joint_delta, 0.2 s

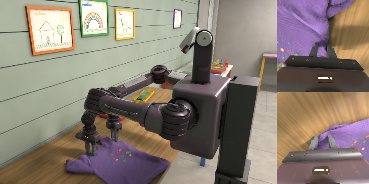R joints 97 14 -117 71 -68 14 83, 564 -91 807, 0 0 -100, -91 42 0, 34. L joints 97 8 -123 61 -64 20 56, 592 87 796, 0 0 -100, 100 0 0, 32. Torso joints 663. Base. Camera -175 866 1486, 49 -82 -31, -86 -52 0

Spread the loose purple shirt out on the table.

R497499499498502499499500 B500500500
